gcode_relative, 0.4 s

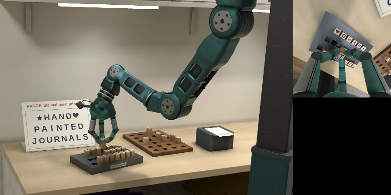R 549 10 99, 7 -14 -99, -23 -97 12, 17, tips 0 -17 152, 14 8 152, -15 9 152. Base. Camera -545 1348 649, 55 -81 -22, -82 -57 5

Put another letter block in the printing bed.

G91 G1 X0.0 Y2.5 Z-6.3 A0.2 B-0.1 C-1.5 S2.6
